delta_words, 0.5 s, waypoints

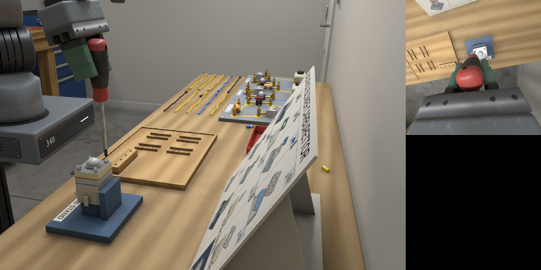R -178 130 631, 29 95 -9, -31 0 -95, 33. Base. Camera 1221, 0 36 93, 100 -1 0

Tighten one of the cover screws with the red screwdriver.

R right 4 near 12 ccw 67 close 33 B500500500
